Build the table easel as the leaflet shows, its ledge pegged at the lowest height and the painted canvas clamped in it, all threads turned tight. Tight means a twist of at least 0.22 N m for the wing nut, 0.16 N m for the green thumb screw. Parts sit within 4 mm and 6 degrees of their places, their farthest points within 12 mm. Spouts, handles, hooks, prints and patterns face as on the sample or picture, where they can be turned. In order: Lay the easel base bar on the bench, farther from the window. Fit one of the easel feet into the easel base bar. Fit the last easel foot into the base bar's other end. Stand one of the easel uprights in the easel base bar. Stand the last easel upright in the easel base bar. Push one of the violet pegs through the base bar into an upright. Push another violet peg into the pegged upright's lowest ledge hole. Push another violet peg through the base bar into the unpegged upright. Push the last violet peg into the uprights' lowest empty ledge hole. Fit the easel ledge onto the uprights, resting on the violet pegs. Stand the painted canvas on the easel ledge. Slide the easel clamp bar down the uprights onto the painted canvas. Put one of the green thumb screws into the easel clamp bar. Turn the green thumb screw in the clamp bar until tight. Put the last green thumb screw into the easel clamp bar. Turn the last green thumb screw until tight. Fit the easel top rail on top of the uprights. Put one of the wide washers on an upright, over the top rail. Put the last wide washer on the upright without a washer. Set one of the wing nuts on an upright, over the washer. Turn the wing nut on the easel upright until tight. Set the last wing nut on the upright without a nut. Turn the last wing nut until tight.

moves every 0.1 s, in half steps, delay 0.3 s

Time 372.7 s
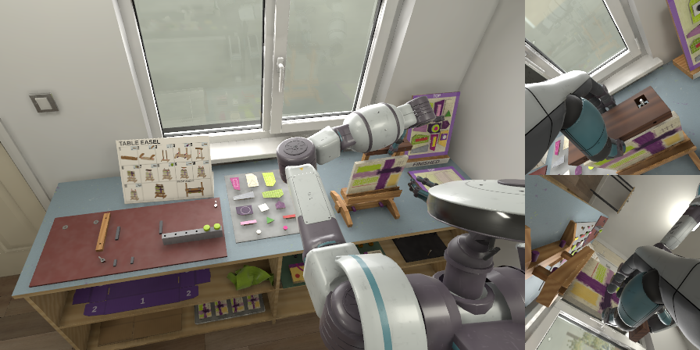C541 R662723498442497582418502442030t521533653i530583655m506583654e751652388 L623687509499600502523502403054t521479653i534405655m509405655e523651436

L501514498
hold
L500498500
hold
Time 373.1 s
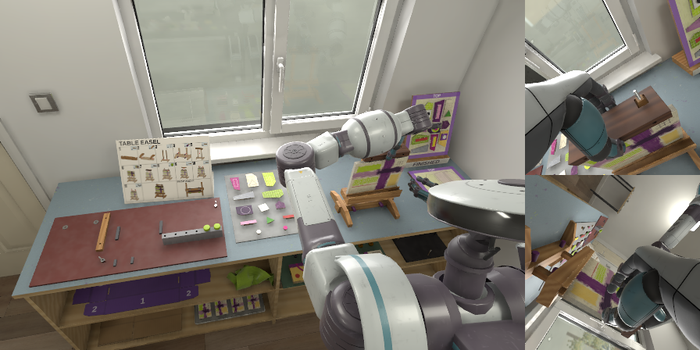C541 R662723498442497582418502442030t521533653i530583655m506583654e751652388 L623693509500600502523502403054t521479653i534405655m509405655e523655436

L500500500
L500508500
L500518500
L500522500
L500518500
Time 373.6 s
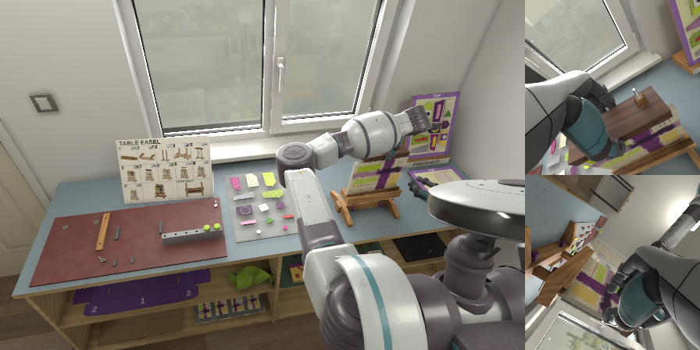C541 R662723497442497582418502442030t521533653i530583655m506583654e751652388 L623693509500600502523502403054t521479653i534405655m509405655e523655436

L500510500
hold
hold
hold
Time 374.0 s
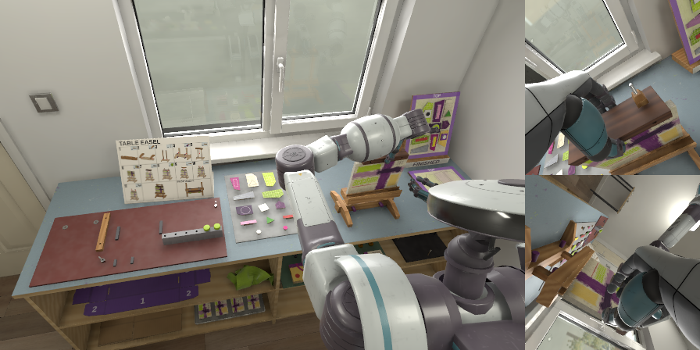C541 R662723498442497582418502442030t521533653i530583655m506583654e751652388 L623697509500600502523502403054t521479653i534405655m509405655e523657436

hold
L500500500
hold
hold
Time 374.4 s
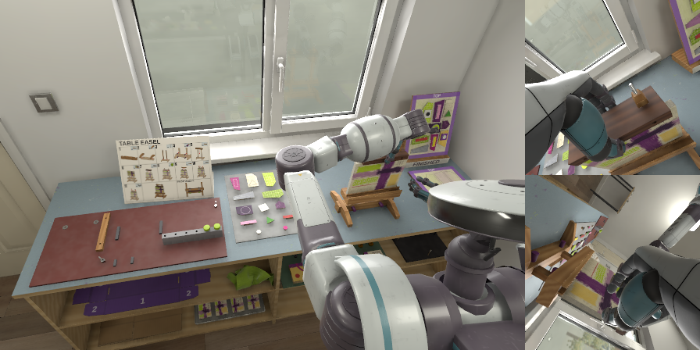C541 R662723497442497582418502442030t521533653i530583655m506583654e751652388 L623697509500600502523502403054t521479653i534405655m509405655e523657436

hold
L500498500t505464491i498519496m499518495
hold
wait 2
Lt504466491i498518496m500517495
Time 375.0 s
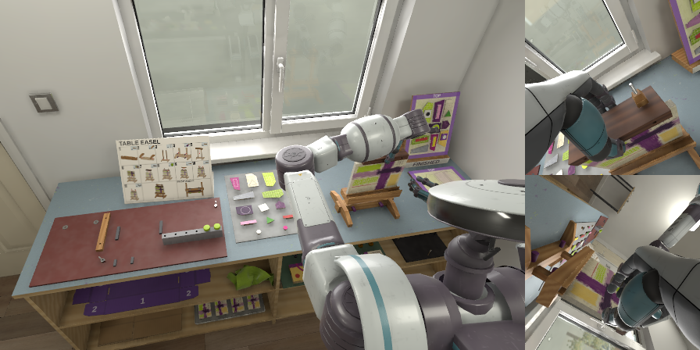C541 R662723497442497582418502442030t521533653i530583655m506583654e751652388 L623697509500600502523502403054t522479653i534405655m509405655e523657436

L500500500t502483497i499509498m500508498
Lt499500500i501500500m499500500
Lt500501500i500499500m500499500
Lm500499500
Lt500499500i500499500m500499500
Lt500501500i500499500m500499500
Lt500505500i500495500m500495500
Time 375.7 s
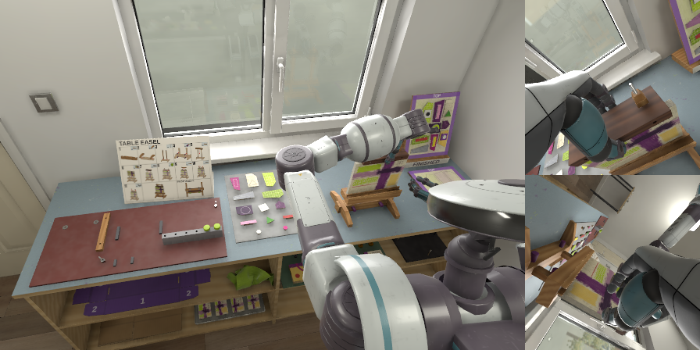C541 R662723497442497582418502442030t521533653i530583655m506583654e751652388 L623697509500600502523502403057t521482653i534404655m508404655e523657436

Lt500508500i500491500m500491500
Lt500506500i500494500m500493500
Lt500502500i500498500m500498500
hold
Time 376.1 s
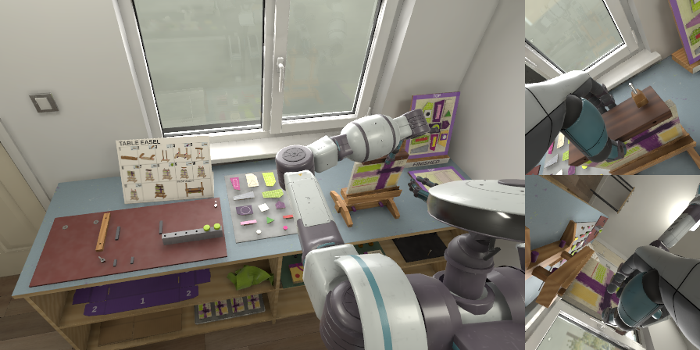C541 R662723497442497582418502442030t521533653i530583655m506583654e751652388 L623697509500600502523502403061t521483653i534402655m509402655e523657436

hold
L500490500
L500476500
L500462500
L500456500
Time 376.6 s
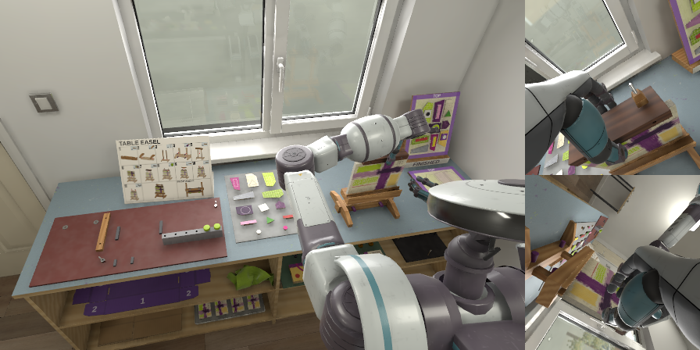C541 R662723497442497582418502442030t521533653i530583655m506583654e751652388 L623696509500600502523502403071t521488653i534396655m509396655e523657436

L500466500
L500484500
hold
hold
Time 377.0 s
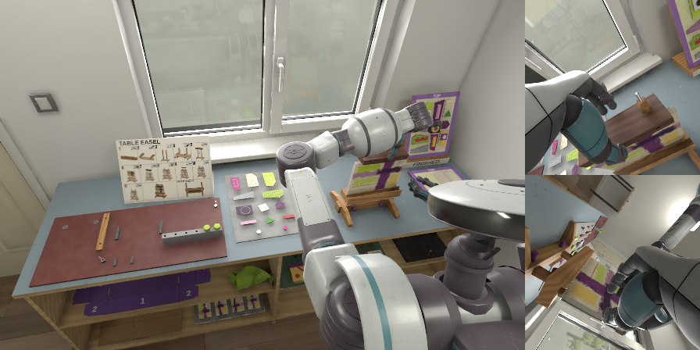C541 R662723497442497582418502442030t521533653i530583655m506583654e751652388 L623688509500600502524502403071t521488653i534396655m509396655e524653436

R498498499 L500498500
R493494496495506503500t500496500i500503500m500504500 L498480499
R486486492490512506500t500493500i500507500m500507500 L490462497500502500500t500498500i500501500m500502500e490476499
R474476487485518510500t500490500i500510500m500510500 L462454494500508500500t500494500i500505500m500506500e456474493
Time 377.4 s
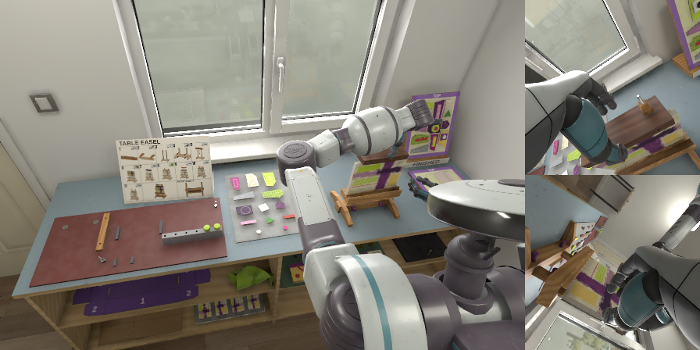C541 R662723498442497582418502442030t521533653i530583655m506583654e751652388 L623688510500600502523502403071t521488653i534396655m509396655e524653436

R465468484480522513500t500489500i500511500m500511500 L428462489500514500500t500491500i500508500m500509500e423486486
R459464483475524516500t500488500i500511500m500511500e520510458 L401480484501516498500t500489500i500510500m501510500e397502476
R459458485475526516500t500488500i500511500m500511500e520514458 L390502479499514498500t500490500i500511500m501511500e387514468
R462456488474526518500t500490500i500510500m500510500 L388512476498512499500t500492500i500506500m500506500e388518462
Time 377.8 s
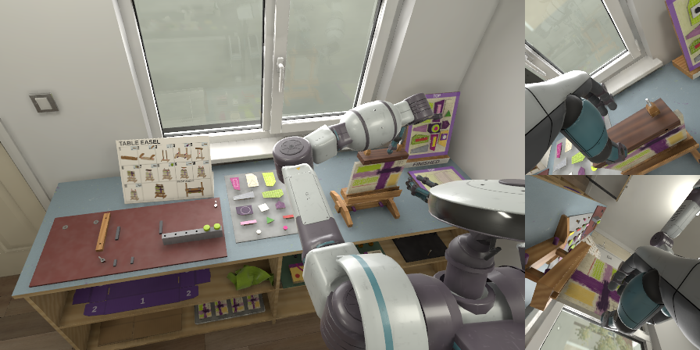C541 R659720496451501587413493451046t521525653i530591655m506591654e753652385 L618681509499600502520502402065t521485653i534399655m509400655e520650436

R463454490474524518500 L393518475498510499500t500498500i500506500m500505500e392520457
R466454495473522518500 L395522474498508499500t500497500e395520451
R468450498473522518500 L395524474498508499500t500499499m500503499e400520446
R467452499474520518500 L399524475500506500500t500492499i500504499m500504499e409518445
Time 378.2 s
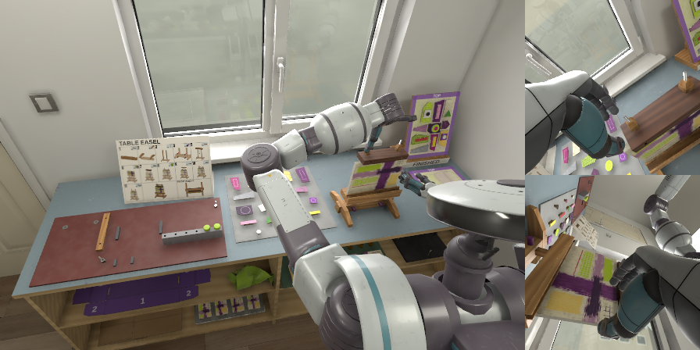C541 R651712494467512594408474471072t521512653i530605655m506605654e757653377 L596681504500600502510502401043t522473653i534410655m509411655e498651430

R469456500476518519500 L405522477500506500500t500499500i500500499m500499500e417516445
R474460503477518517500 L411524478498506499500i500499500m500499500e424516444
R476460506475518516500 L414526479498506501500e428516444
R476460506475516516500 L413526477498506499500m500499500e429514440
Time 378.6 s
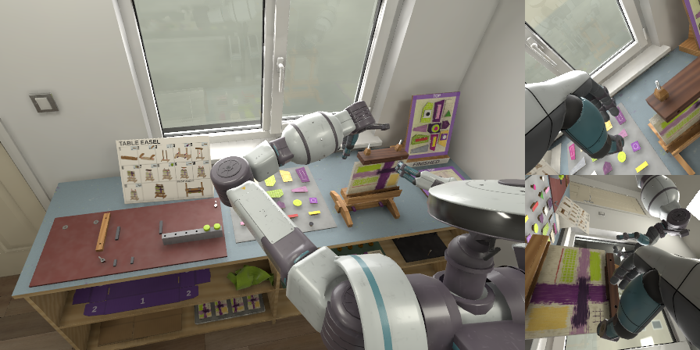C541 R645703494479527594409459491076t521510653i530606655m506607654e758653374 L575685499501600503505503400034t522469653i534415654m509415654e477655419

R475458508473516518500 L407530475498506499500e429514433
R477458510470518519500 L401532474500504500500e428514427
R476454512470518519500 L400532473500506500500e432510422
R480460513468518518500 L398538473498506499500e433512416
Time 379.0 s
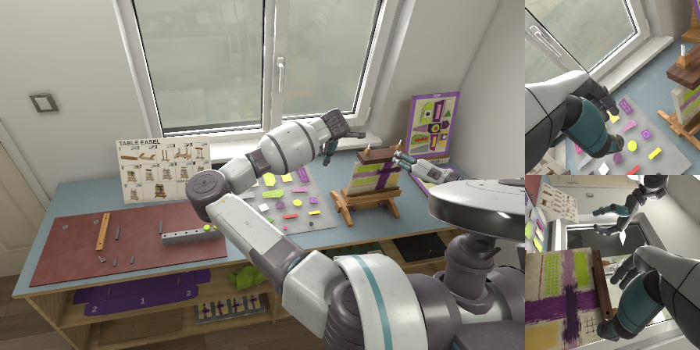C541 R640694495487544589416448513076t521510653i530606655m506607654e757649378 L554692494501600502500502400038t521471653i534413655m509413654e458660403

R481460516468516518500 L398536473500506500500e436510413
R483464516468516518500 L398540471500506500500e441508412
R485468519466516518500 L400540471500506500500e447504413
R485468519466516518500 L400538473498506499500e452500415
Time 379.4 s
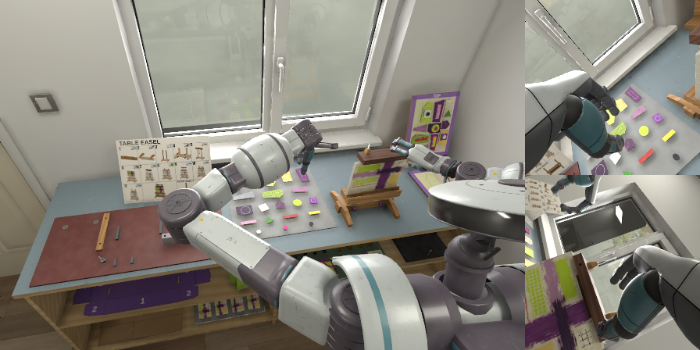C541 R636687497489559580425442532076t521510653i530606655m506607654e754642382 L536698489501600502496502400038t521471653i534413655m509413654e447661390

R487472519467516516500 L400542471498506499500e457498414
R488476522467516516500e479458523 L400546471
R490478522465516515500e479468523 L402544472500504500500
R492484523464516517500e479474523 L402546472500506500500
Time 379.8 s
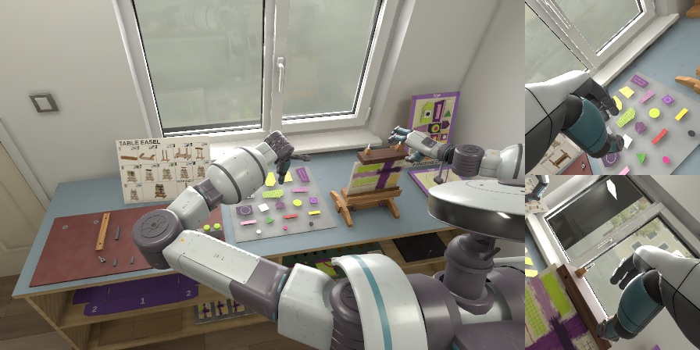C541 R632680500488576564439444556076t521510653i530606655m506607654e748628390 L512708482501600501491501400038t521471653i534413655m509413654e433662367

R492484523467514516500e477476525 L404546472500506500500
R494488523465514515500e479480523 L404552472500506500500
R496492524465514515500e479484523 L404552472500506500500
R498496524465514515500e477480523 L406554471498506499500
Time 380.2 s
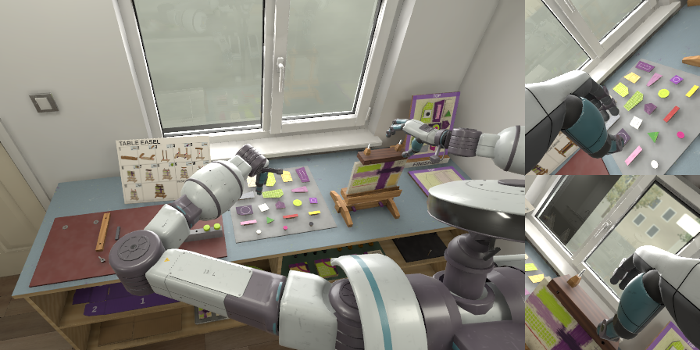C541 R630677504484588545452454574076t521510653i530606655m506607654e744622395 L492717476501600501487501401038t521471653i534413655m509413654e427661351

R498500522465512514500 L408558471498506499500
R500500525463512513500 L410558474499508502500
R502508525463514513500 L412564472499508502500
R502512525463514513500 L418568474500508500500
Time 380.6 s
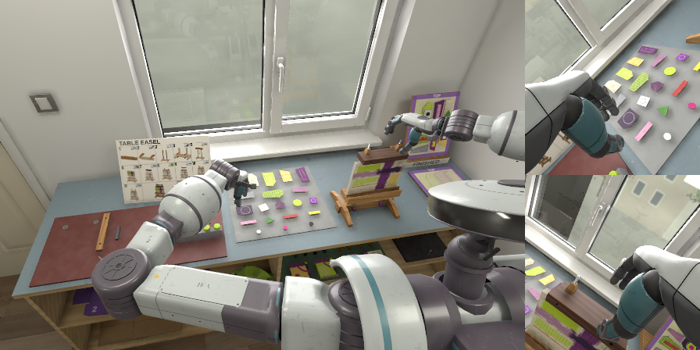C541 R629676508477595523464470588076t521510653i530606655m506607654e739618400 L473728470501600501483501401038t521471653i534413655m509413654e424660338

R501520521466512512500 L431574478500506500500
R499528518471510509500 L449574482500504500500
R495538511480508505500e482504522 L472564490
R490540506491504504500e488504515 L490546497
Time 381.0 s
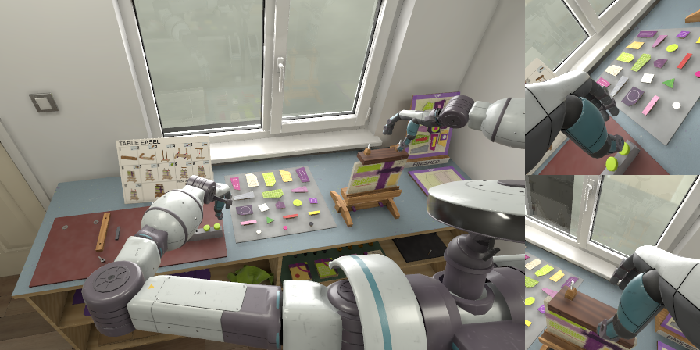C541 R629679512469595500474491596076t521510653i530606655m506607654e733616406 L456742465501600501477501403038t521471653i534413655m509413654e423660332

R492524500 L501524498
L501508498499500502500
R501500498
hold
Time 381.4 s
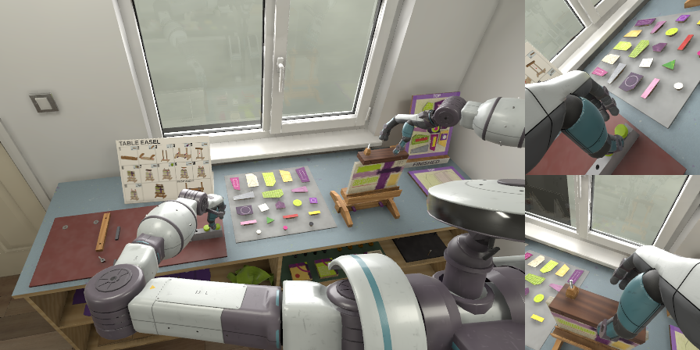C541 R627685513466594492477500597076t521510653i530606655m506607654e731617409 L452752464501600501476501403038t521471653i534413655m509413654e424662332

hold
hold
hold
R500500500
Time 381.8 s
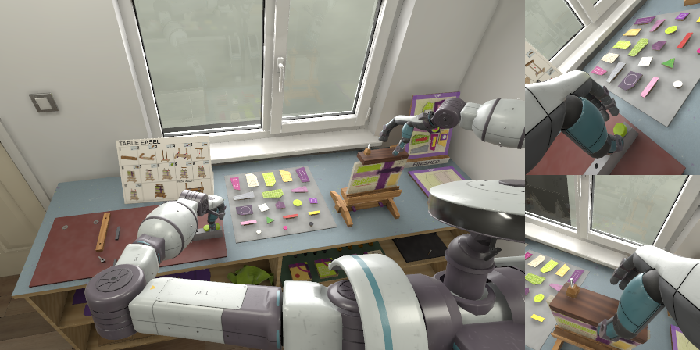C541 R627685513466594493477499597076t521510653i530606655m506607654e730617409 L452753464500600500476500403038t521471653i534413655m509413654e424662332

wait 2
L500502500
L500512500
L500522500
L502526501500502500500
L502526501
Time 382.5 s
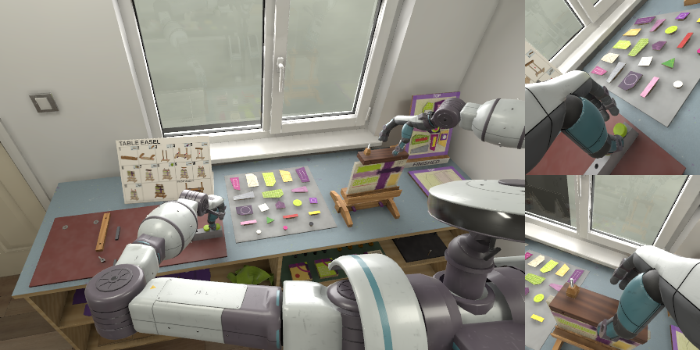C541 R627686513466594493477499597076t521510653i530606655m506607654e730617409 L452753464500600500476500403038t521471653i534413655m509413654e424663332

L500524500
L500520500
L500510500
L500504500
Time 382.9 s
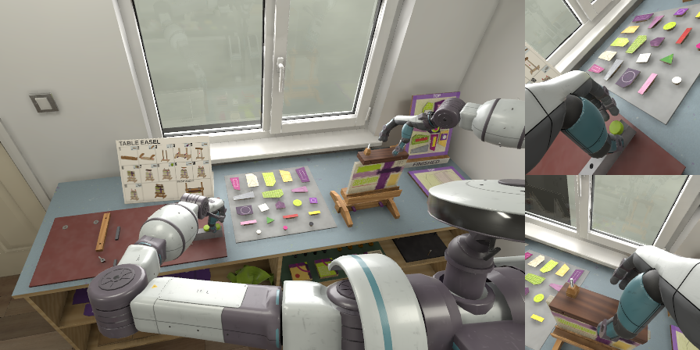C541 R627686513466594493477499597076t521510653i530606655m506607654e730617409 L452758464500600500476500403038t521471653i534413655m509413654e424664334

hold
Lt500496500i500504500m500503500
Lt500495500i500505500m500505500
Lt500495500i500506500
Lt500496500i500506500m500505500
